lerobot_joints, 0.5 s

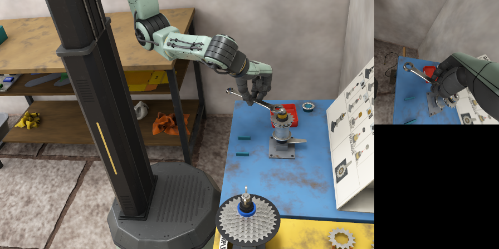R joints 46 9 95 41 -104 -87, 460 -203 979, 5 1 -100, 62 78 4, 12, tips 19 41 148, 30 71 150, 8 72 149, -14 51 67. Torso joints 839. Base. Camera 491 -1178 1679, -20 76 -62, 98 14 -14
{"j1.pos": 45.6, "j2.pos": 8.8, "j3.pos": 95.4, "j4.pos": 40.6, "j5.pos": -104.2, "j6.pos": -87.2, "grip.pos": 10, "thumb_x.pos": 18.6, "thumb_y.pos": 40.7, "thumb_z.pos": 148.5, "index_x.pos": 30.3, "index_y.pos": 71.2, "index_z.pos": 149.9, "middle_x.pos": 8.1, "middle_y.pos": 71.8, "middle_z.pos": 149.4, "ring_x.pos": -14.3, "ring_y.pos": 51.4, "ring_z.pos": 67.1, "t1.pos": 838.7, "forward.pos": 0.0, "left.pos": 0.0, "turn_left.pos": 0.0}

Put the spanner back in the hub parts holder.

{"j1.pos": 46.7, "j2.pos": 6.4, "j3.pos": 98.6, "j4.pos": 40.8, "j5.pos": -105.5, "j6.pos": -87.5, "grip.pos": 0, "thumb_x.pos": 21.0, "thumb_y.pos": 64.5, "thumb_z.pos": 139.6, "index_x.pos": 29.0, "index_y.pos": 58.2, "index_z.pos": 145.9, "middle_x.pos": 7.2, "middle_y.pos": 59.7, "middle_z.pos": 143.6, "ring_x.pos": -14.3, "ring_y.pos": 51.4, "ring_z.pos": 67.1, "t1.pos": 838.8, "forward.pos": -0.2, "left.pos": 0.0, "turn_left.pos": 0.0}
